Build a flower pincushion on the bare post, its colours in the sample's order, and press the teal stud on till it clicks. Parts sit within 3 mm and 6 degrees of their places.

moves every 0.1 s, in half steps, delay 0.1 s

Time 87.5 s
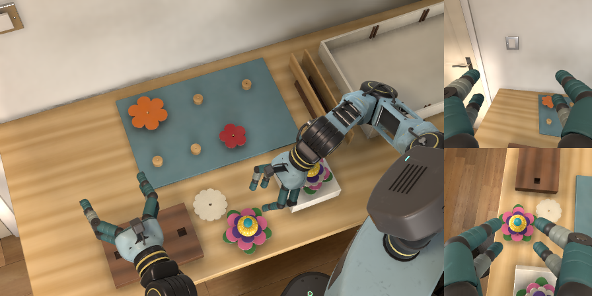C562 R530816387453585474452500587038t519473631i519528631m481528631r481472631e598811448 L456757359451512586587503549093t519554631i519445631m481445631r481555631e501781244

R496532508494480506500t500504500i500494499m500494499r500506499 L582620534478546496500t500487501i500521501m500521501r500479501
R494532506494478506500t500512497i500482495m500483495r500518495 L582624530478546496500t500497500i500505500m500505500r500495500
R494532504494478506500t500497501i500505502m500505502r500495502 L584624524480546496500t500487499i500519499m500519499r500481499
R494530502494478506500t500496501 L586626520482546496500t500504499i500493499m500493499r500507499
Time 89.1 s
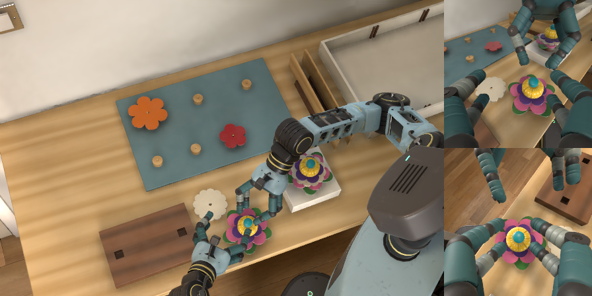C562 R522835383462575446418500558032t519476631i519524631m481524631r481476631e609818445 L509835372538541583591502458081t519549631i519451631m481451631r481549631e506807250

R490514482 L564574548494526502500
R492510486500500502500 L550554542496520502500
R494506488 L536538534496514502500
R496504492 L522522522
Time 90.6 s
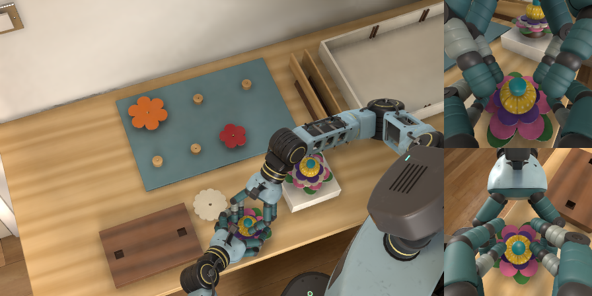C562 R520840379462574445418500557032t519476631i519524631m481524631r481476631e607821442 L521850381551544574582500443081t519549631i519451631m481451631r481549631e507822265

R502518500 L500516500
hold
hold
hold
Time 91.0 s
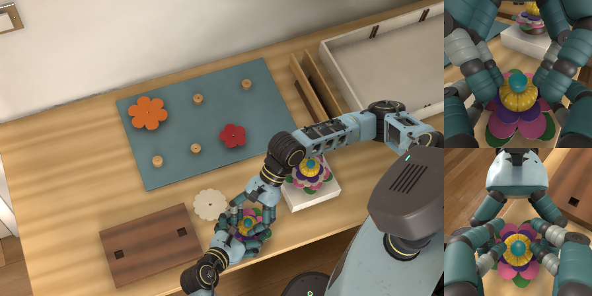C562 R520844379462574445418500557032t519476631i519524631m481524631r481476631e608822442 L521852381551543574582500443081t519549631i519451631m481451631r481549631e508822265

hold
Rt500506500i500494500m500495500r500505500
R500500498t500512500i500489500m500489500r500511500 Lm500499500
Rt500507500i500494500m500494500r500506500 L502506498
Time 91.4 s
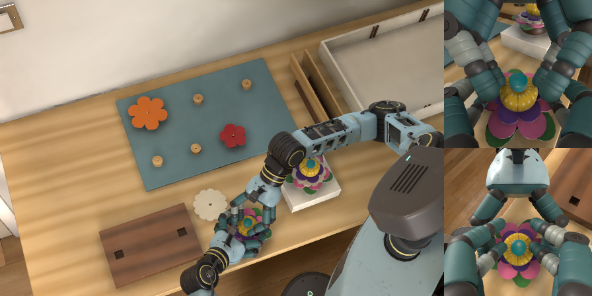C562 R520844379462574445418500557026t519479631i519521631m481522631r481478631e608822442 L521852381551543574582500443081t519549631i519451631m481451631r481549631e508822266

Rt500507498i500489497m500488497r500512497
Rt500513493i500478489m500476489r500523489
Rt500520489i500467480m500465479r500534480
Rt500517490i500473482m500464477r500535478
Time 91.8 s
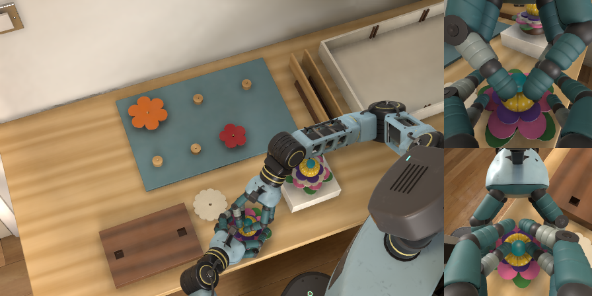C562 R520844379462574445418500557000t519492627i519504626m481516631r481484630e608822441 L521853381551543574582500443081t519549631i519451631m481451631r481549631e508822265

Rt500513493i500480486m500465478
Rr500534479
hold
Lr500501500
Lm500498500
hold
hold
hold
hold
hold
Lm500498499
hold
hold
hold
Lm500498500
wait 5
Lm500498501
hold
Lr500502500
hold
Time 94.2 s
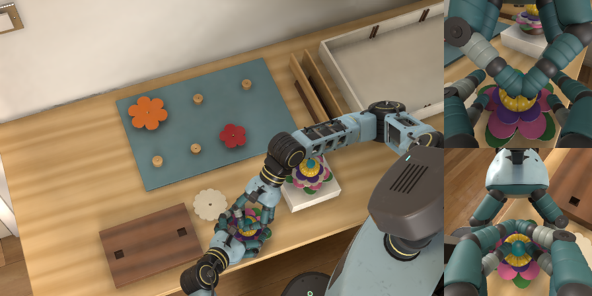C562 R520844379462574445418500557000t519493627i519503625m481516630r481485630e608822441 L521853381551543574582500443081t519549631i519451631m481451631r481549631e508822265

Lm500497500
hold
Lm500497499
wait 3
Lm500499500
hold
Lm500501500
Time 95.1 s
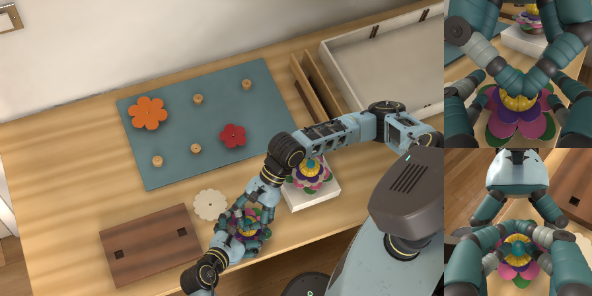C562 R520844379462574445418500557000t519493627i519503625m481516630r481485630e608822441 L521853381551543574582500443081t519549631i519451631m481449631r481549631e508822265

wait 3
Lm500501500
Lm500502500
Lr500501500
hold
Lm500502501
hold
Lm500503501
hold
hold
L502506498m500503500
L502508498r500500499
Lm500504500r500499500
Lr500499500
hold
hold
R502498500 Lm500504501
R502494500
R502492500 Lm500505501
R502490500 L504508498r500498501
R502486500
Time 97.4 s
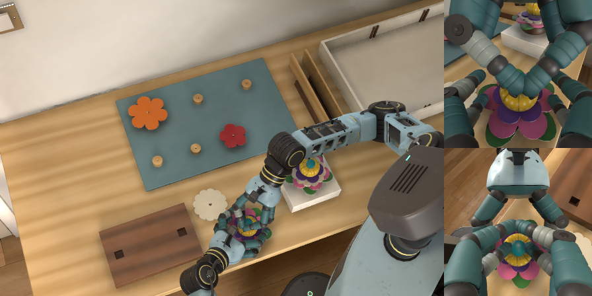C562 R520844379462574445418500557000t519493627i519503625m481516630r481485630e608822441 L521853381551543574582500443081t519549631i519451631m481450631r481550631e508823266

R502488500
R502490500
R500490500 Lr500498501
R500490500 Lm500506500
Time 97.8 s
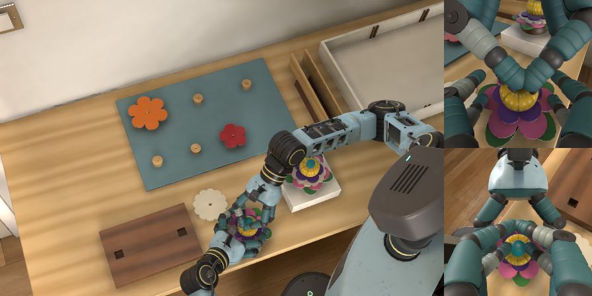C562 R520842379462574445418500557000t519493627i519503625m481516630r481485630e607821442 L521853381551543574582500443081t519549631i519451631m481450631r481550631e508822266

R500490500 Lr500497501
R502490500
R502490500
R502490500
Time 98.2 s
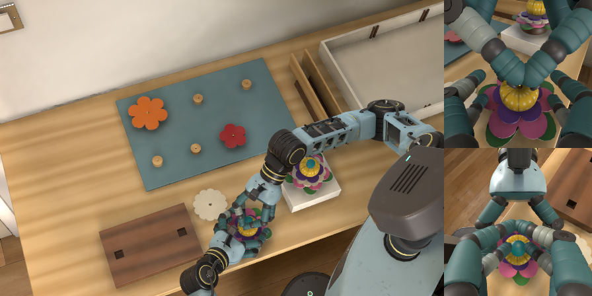C562 R520841379462574445418500557000t519493627i519503625m481516630r481485630e607821442 L521853381551543574582500443081t519549631i519451631m481450631r481550631e508822266

R502490500
R502492500 Lm500507501
R500494500
Lr500496501
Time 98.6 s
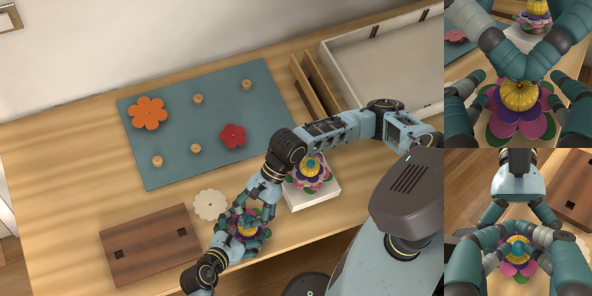C562 R520839379462574445418500557000t519493627i519503625m481516630r481485630e606821442 L521853381551543574582500443081t519549631i519451631m481450631r481550631e508822266

hold
Lr500496500
Lm500508501
hold
R504498502e500492506 L502506498
R510490510 L500496496
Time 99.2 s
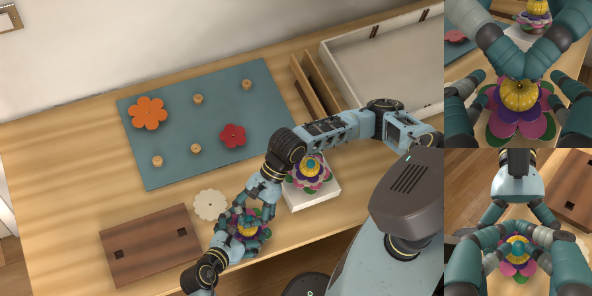C562 R520839379462574445418500557000t519493627i519503625m481516630r481485630e606821442 L521853381551543574582500443081t519549631i519451631m481450631r481550631e508822266

R514482526 L498484492r500495501
R514476550500502500500 L494468486
R508476572500508500500 L490454478m500505501r500499501
R492486590500522500500 L478452464m500497500r500502500
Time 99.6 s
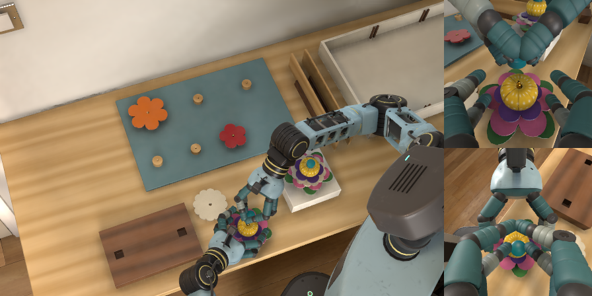C562 R521837383461574445418500557000t519493627i519503625m481516630r481485630e608818445 L520851380551544574582500443081t519549631i519451631m481456632r481546631e507821265

R478496596500534500500 L468456450m500494500
R468506590500544500500 L458460438500496500500m500495499r500502499
R466508582500548500500 L454464434498490500500m500497499
R468508576500550500500 L450460434498486500500
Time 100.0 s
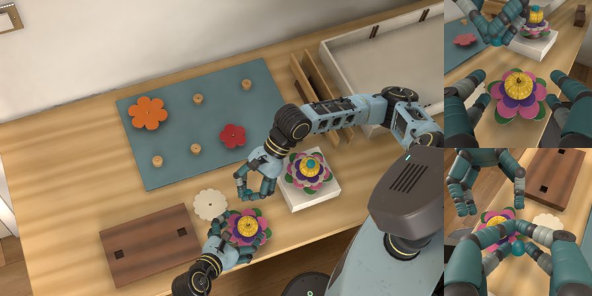C562 R518835397454574451427500569000t519493627i519503625m481516630r481485630e614815448 L516844373550544574583500444081t519549631i519451631m481453632r481548631e506816258

R468508570502550500500 L446458438498482500500r500501500
R470508568502552500500 L442454444498480502500e498418444
R470510566502552500500 L438450452496478502500
R472510566500552500500 L436446458496476502500
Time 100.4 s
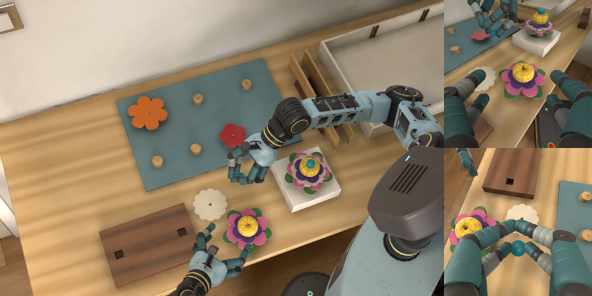C562 R513837409443574465448501585000t519493627i519503625m481516630r481485630e616815448 L507837364543545578588500452081t519549631i519451631m481451631r481549631e506804248

R472512564500550502500 L436444462496474502500
R472516564500550502500 L436442466496474502500
R472520566502552502500 L436444468498474502500
R470526568502552500500 L440446472498476500500
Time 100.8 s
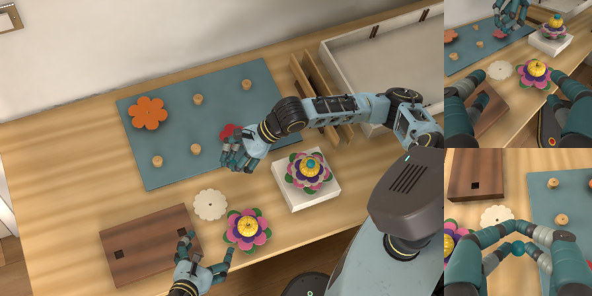C562 R508839420436574481473501596000t519493627i519503625m481516630r481485630e616816447 L496829357532548582593500464081t519549631i519451631m481451631r481549631e506790242

R470536566502552500500 L444450474498480500500
R474554562502548500500 L450454478498482502500
R478568552502544500500 L456460480498486502500
R486574536502530502500 L462464482
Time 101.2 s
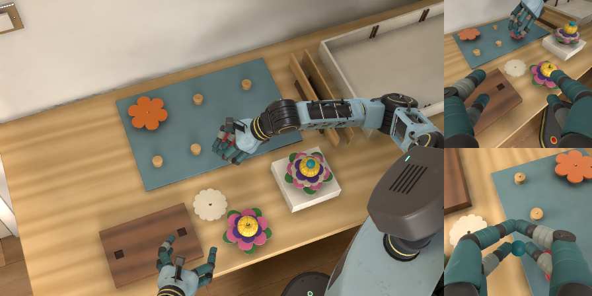C562 R503844431433575500500501600000t519493627i519503625m481516630r481485630e613819444 L486821353522549584597500475081t519549631i519451631m481451631r481549631e506774240

R494572518500518502500 L468470484500492500500
R500558506e504512486 L476476486500494500500
R502542500 L482482490
R502524500
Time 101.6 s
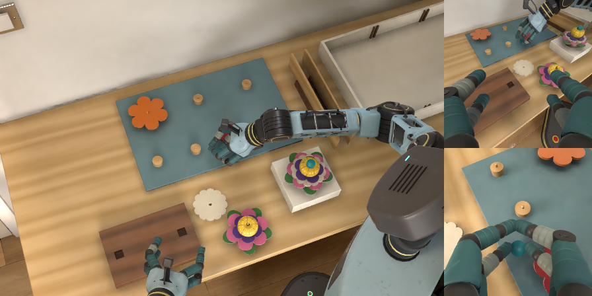C562 R501855436434574508513501599000t519493627i519503625m481516630r481485630e613823441 L480816351517550585598500480081t519549631i519451631m481451631r481549631e507767240

L496494496
hold
L502498498
hold
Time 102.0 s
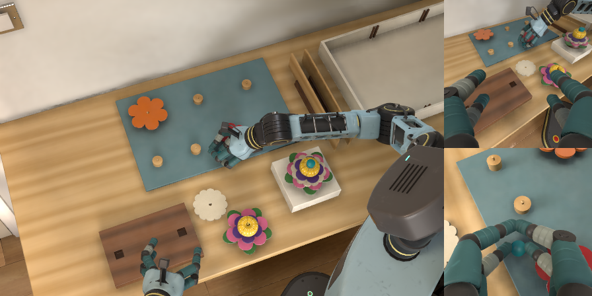C562 R501858436433574509513501599000t519493627i519503625m481516630r481485630e613824440 L479815350517550585598500481081t519549631i519451631m481451631r481549631e507766240

hold
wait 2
L504498498
L506498498
hold
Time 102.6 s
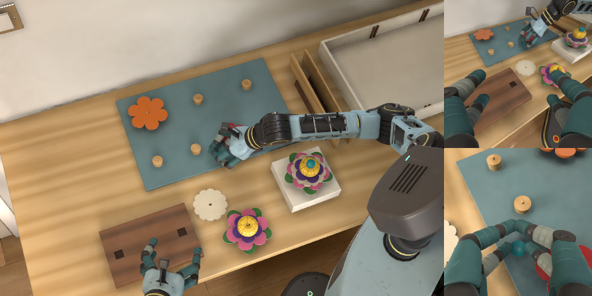C562 R501858436433574509513501599000t519493627i519503625m481516630r481485630e613824440 L479815350517550585598500481081t519549631i519451631m481451631r481549631e507766239

hold
hold
R500500500500498500500
R494498496500484500500
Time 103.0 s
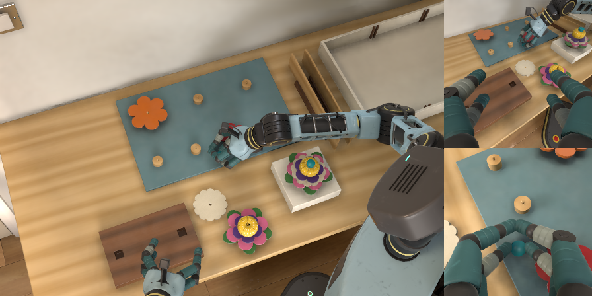C562 R501858436433574509513501599000t519493627i519503625m481516630r481485630e613824440 L479815350516550585598500481081t519549631i519451631m481451631r481549631e507766239

R488496494500470500500
R484496492500458500500
R484500492500454500500
R488500494500466502500
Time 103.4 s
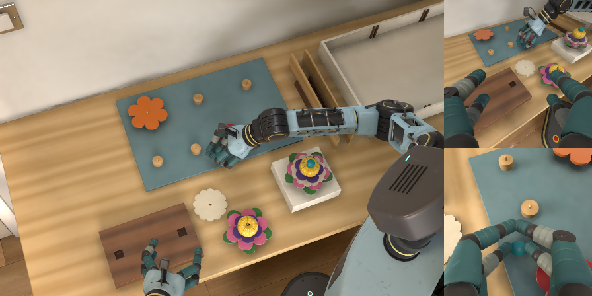C562 R499858435433574498498500600000t519493627i519503625m481516630r481485630e612822442 L479815350516550585598500481081t519549631i519451631m481451631r481549631e507766239

R494500496500480502500
hold
R502498500500496500500
R502498500
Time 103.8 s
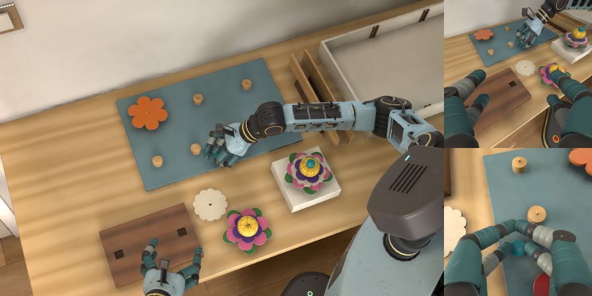C562 R497858434433574491486500599000t519493627i519503625m481516630r481485630e611820443 L479815350517550585598500481081t519549631i519451631m481451631r481549631e507766239

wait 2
Ri500481487m500466479
Rt500506497i500489493m500474486r500525486
Rt500493502i500506502m500493497r500507497
Rt500484504i500519505m500506500r500493500
Rt500485504i500520505m500509501r500491501
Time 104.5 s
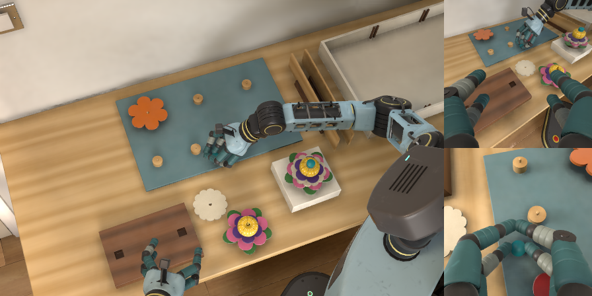C562 R497858434434574490485500599000t519491627i519504626m481516630r481484630e610820443 L479815350517550585598500481081t519549631i519451631m481451631r481549631e507766239

Ri500516504m500509501r500491501
Rm500505501r500495501
Rr500499500
Rm500499500
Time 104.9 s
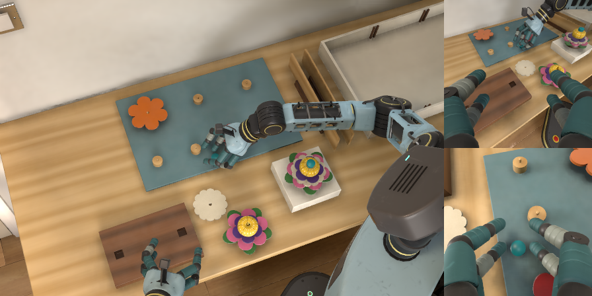C562 R497858434434574490485500599030t519477631i519522631m481525631r481475631e610820443 L479815350517550585598500481081t519549631i519451631m481451631r481549631e507766239

Rm500499500
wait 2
R500470496t500488500i500512500m500512500r500488500
R498438490t500483500i500517500m500517500r500483500
R500406476500496500500t500485500
R508392456500490500500i500509500
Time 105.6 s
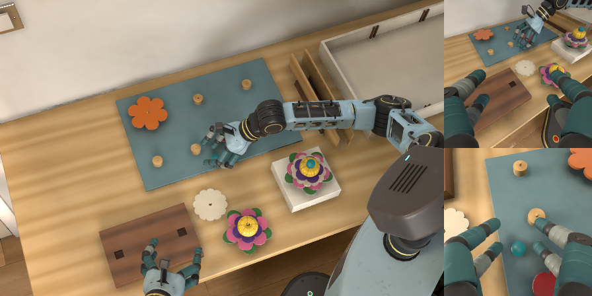C562 R497855433434574490486500599049t519467631i519532631m481532632r481468631e610819444 L479815350517550585598500481081t519549631i519451631m481451631r481549631e507766239

R522400426500484498500e488476518
R536418402500478498500i500502500
R550446382500476496500
R558470372500474496500
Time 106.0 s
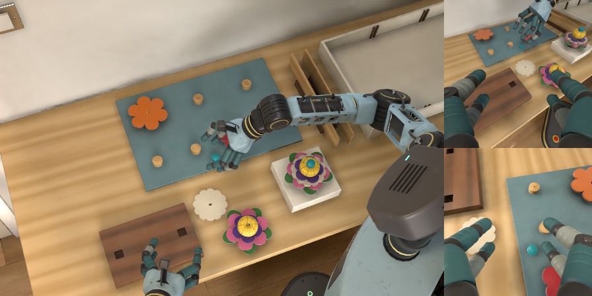C562 R499840424435575486479500598065t519459631i519540631m481541631r481459631e608816446 L479815350517550585598500481081t519549631i519451631m481451631r481549631e507766239

R562486368500472496500
R562492366500472498500
R562496370500474498500
R558500376500478498500
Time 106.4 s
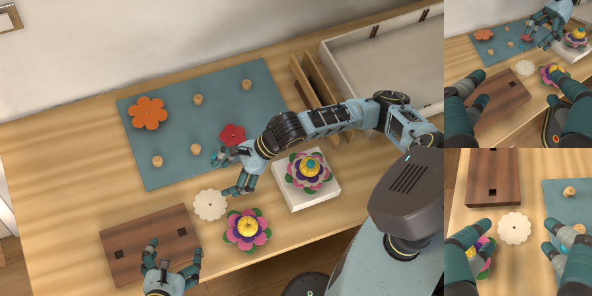C562 R508836404439576478466500594065t519459631i519541631m481541631r481459631e609817446 L479815350517550585598500481081t519549631i519451631m481451631r481549631e507766239

R552506390500482498500
R544514408
R532522434498492498500
R522526458
